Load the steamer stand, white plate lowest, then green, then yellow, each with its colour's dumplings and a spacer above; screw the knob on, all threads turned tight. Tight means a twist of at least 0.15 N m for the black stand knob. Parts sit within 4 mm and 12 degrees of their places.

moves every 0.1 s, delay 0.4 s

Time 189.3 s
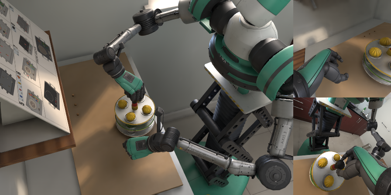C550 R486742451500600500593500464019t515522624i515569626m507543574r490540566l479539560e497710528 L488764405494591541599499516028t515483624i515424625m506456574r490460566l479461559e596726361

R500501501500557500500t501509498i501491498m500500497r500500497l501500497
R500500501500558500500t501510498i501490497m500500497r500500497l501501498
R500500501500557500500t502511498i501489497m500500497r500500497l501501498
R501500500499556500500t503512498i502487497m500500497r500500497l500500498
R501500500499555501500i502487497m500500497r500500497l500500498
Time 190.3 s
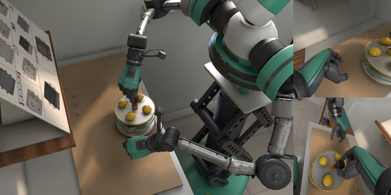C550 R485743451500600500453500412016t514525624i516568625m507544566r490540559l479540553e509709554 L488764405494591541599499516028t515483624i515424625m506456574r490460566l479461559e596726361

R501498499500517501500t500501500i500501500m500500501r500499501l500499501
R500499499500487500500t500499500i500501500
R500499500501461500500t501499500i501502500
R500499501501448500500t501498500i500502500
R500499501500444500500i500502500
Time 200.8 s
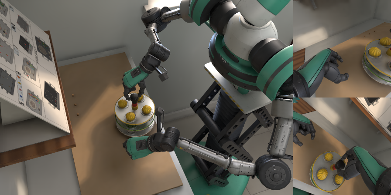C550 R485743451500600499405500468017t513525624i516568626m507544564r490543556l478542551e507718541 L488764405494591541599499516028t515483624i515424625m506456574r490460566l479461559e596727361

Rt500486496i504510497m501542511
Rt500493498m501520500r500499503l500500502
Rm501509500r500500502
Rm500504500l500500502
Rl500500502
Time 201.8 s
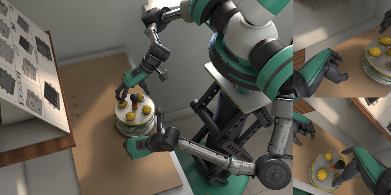C550 R486743451500600501408500460094t515493624i524599626m506603625r490540566l478539559e507718542 L489764405494591542599499516028t515483624i515424625m506456574r490460566l479461559e596727361

R500499500499448499500t500512500i500491499m500488500
R500499499499448499500t500511500i500490500m500488500
R499499499499449499500t500510500i500488500m500488500
R499499499499449499500t500501500i500498500m500499500
R500499499499448499500t501512498i500493499m500495498r500500498l501500499
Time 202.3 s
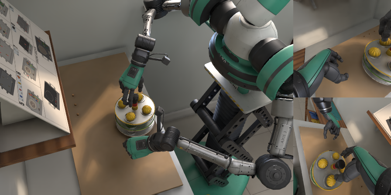C550 R486743451500600501466501406061t515509625i524587625m506585625r490540566l478540559e508706555 L489764405494591541599499516028t515483624i515424625m506456574r490460566l479461559e596727361

R501499500500448500500t500501500i500496500m500497500r500500501l501500500
R501500500500448500500t500502500i500495500r500500501
R501500500500449500500t500509498i500495499m500495499r500500499l500500499
R500500500500449500500t499500500i500499500m500500501r499500500l500500501
R500499500501456500500t500498500m500501500r500500501e486490464
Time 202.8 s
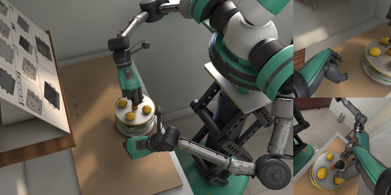C550 R486742451500600500555500416037t515522624i524575625m506574624r490540565l479540559e502709543 L488764405494591541599499516028t515483624i515424625m506456574r490460566l479461559e596727361

R500499499501475500500t499496501m500502501r500500501
hold
hold
Rt500505500i500496500m500495500
R500500501t500506500i500495500
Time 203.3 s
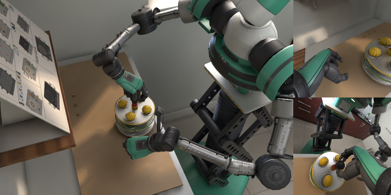C550 R486742451500600500598500478037t515521624i524573625m506573625r490540566l479539560e495707525 L488764405494591541599499516028t515483624i515424625m506456574r490460566l479461559e596726361

Rt500506500i500495500m500494500
Rt500500499i500495500m500495500
Rt500499500i500495500m500499500
Rt501512498i499496499m500495498r500500499l500500499
R500500500t502526493i499491497m500490496r500500497l500500497
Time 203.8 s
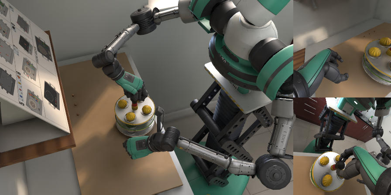C550 R486742451500600500598500479029t515524625i524568625m506568626r490540566l479539560e495707525 L488764405494591541599499516028t515483624i515424625m506456574r490460566l479461559e596726361

Rt503532489i498488496m499487494
Rt503526492i499490497m499489496r500500497l501500497
R501502500t503525492i498489497r500500497
R501504500t503529490i498487496m500487495r500500497l501501498
Rt504532488i498486495m500485494r500500497l500501498
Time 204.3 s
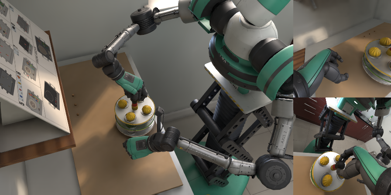C550 R486742451500600500598500479026t515526624i524566625m506567625r490540564l478540558e495707525 L488764405494591541599499516028t515483624i515424625m506456574r490460566l479461559e596726361

R501503500500500500500t504535486i498485495m500484493r500500497l500500498
Rl500500498
Rr500501497l500501498
R501503500500506500500t504534486l500501498
R501504500500520500500
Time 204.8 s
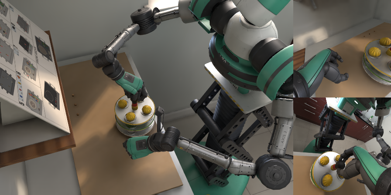C550 R486742451500600500598500479025t515526624i524566625m506566625r490540559l479540553e495707525 L488764405494591541599499516028t515483624i515424625m506456574r490460566l479461559e596726361

R501504499500532500500
R500503499500538500500t506534486r500501499l500501499
R500503499500535499500
R500503498500526499500t509534486r499502499
R500503498500518500500
R500503498500515500500t512534486e505496514
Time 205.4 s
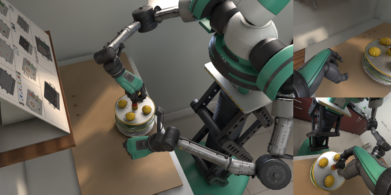C550 R486743451500600500586501450025t512526624i524565625m507567625r490541557l478541552e498708534 L489764405494591541599499516028t515483624i515424625m506456574r490460566l479461559e596726361

R499503498500514500500
R499503499500514500500
R499503499500514500500
R499503499500514500500t512535486m498483493
R499503499500514500500
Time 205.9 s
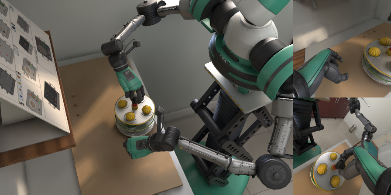C550 R486743451500600500561500421025t510526624i525565625m507567625r490543556l478542551e501707543 L489764405494591541599499516028t515483624i515424625m506456574r490460566l479461559e596726361

R499503499500514500500
R499503498500514500500t514535486i497485495
R499503499500514500500
R499500500500496500500
hold
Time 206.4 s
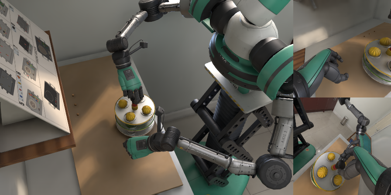C550 R486743451500600500539500408025t511526624i525565625m506567625r490543556l478542551e503706548 L489764405494591541599499516028t515483624i515424625m506456574r490460566l479461559e596726361

hold
hold
hold
Rt507520494i498491497m500491497
Rt501502500i500499500m500499500
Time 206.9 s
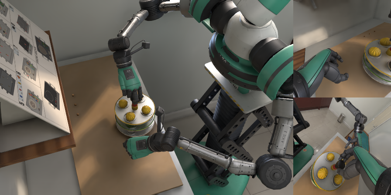C550 R486742451501600500539500408025t514526624i525565625m505567625r490543556l478542551e503706548 L488764405494591542599499516028t515483624i515424625m506456574r490460566l479461559e596726361

Rt500499500i500501500m500501500
Rt500499500i500501500m500501500
Rt501499500i500502500m500502500
Rt501498500i500503500m500502500
R500500500t502492500i499508500m500508500r500499502l500499501
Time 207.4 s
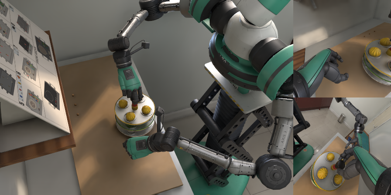C550 R486742451500600500539500408027t513525624i525566625m505568625r490543556l478542551e503706548 L488764405494591541599499516028t515483624i515424625m506456574r490460566l479461559e596726361

Ri499509500r500498506l501498505
Rt501495500i499505500m501504500r500499505l501497505
Rt500499500m501501500r500499503l501499505
R500495500500501500500r500500502l500500503
R500484501500505499500t500501500r500500502l500500503
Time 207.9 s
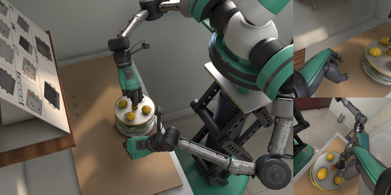C550 R486743451500600500538500408044t515517624i524576625m505576625r490541560l478540554e503706548 L488764405494591541599499516028t515483624i515424625m506456574r490460566l479461559e596726361

R498477505500509498500r500500502
R496479511500513497500r500500502
R495486515500516497500r500500502l501500501
R494491518500517497500r500500502
R493495519500517496500
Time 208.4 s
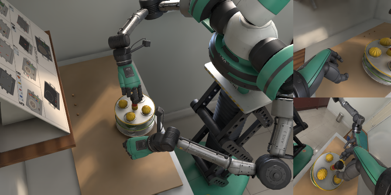C550 R485737452502600500532499405044t515517624i524576625m506576625r490541563l478539559e503704550 L488764405494591542599499516028t515483624i515424625m506456574r490460566l479461559e596726361

R493499520500517496500r500499501
R493501520500517497500
R493501521500516497500
R493501521499516497500
R492501520499517497500
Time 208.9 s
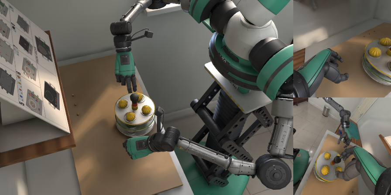C550 R482733461508600498502498400044t515517624i524576625m506576625r490541566l479539560e509697561 L488764405494591542599499516028t515483624i515424625m506456574r490460566l479461559e596726361

R493501520500517496500
R493501520500517496500
R494501518500515497500
R495501515500511498500
R497500510500507499500
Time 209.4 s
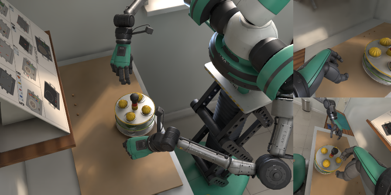C550 R479733472512599494471498404044t515517624i524576625m506576625r490540566l479539560e518685571 L488764405494591542599499516028t515483624i515424625m506456574r490460566l479461559e596726361

R499500504500504499500
hold
hold
hold
hold
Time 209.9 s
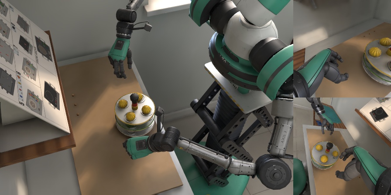C550 R477734478515598491454499411044t515517624i524576625m506576625r490540566l479539560e523676575 L489764405494591541599499516028t515483624i515424625m506456574r490460566l479461559e596726361

hold
hold
hold
hold
R500500500
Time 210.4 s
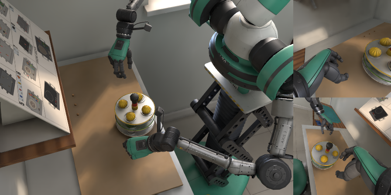C550 R477734478515599491454499411044t515517624i524576625m506576625r490540566l479539560e523676575 L488764405494591541599499516028t515483624i515424625m506456574r490460566l479461559e596726361

hold
hold
hold
hold
hold
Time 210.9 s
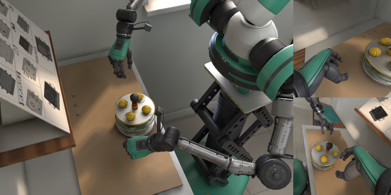C550 R477734478515599491454499411044t515517624i524576625m506576625r490540566l479539560e523676575 L488764405494591541599499516028t515483624i515424625m506456574r490460566l479461559e596726361

done
